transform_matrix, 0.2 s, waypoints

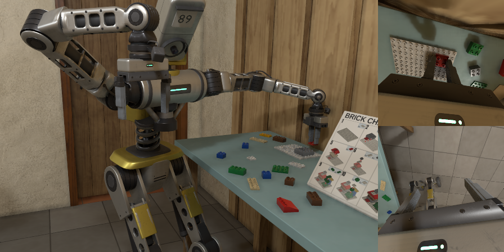R 369 -321 344, 0 0 -100, 0 -100 0, 110. L 266 690 66, 0 -1 -100, 94 -34 0, 25. Base. Camera 1036 -780 497, -72 65 -23, 67 74 1
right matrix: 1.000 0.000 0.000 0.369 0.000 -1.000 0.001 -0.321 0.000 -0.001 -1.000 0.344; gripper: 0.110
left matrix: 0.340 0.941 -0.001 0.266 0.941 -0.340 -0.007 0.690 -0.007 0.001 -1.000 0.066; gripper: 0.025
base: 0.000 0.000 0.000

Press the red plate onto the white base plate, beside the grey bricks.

left matrix: 0.340 0.940 -0.001 0.267 0.940 -0.340 -0.003 0.691 -0.003 0.000 -1.000 0.057; gripper: 0.000
